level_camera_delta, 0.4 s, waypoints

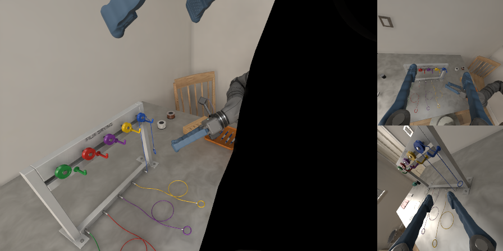R -44 413 485, -87 37 -32, -10 50 86, 40. L -38 13 288, -61 52 61, 68 -5 73, 124. Camera 556, 0 56 83, 100 1 0

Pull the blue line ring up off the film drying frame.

R503509510533516492500 L500500500500500500500
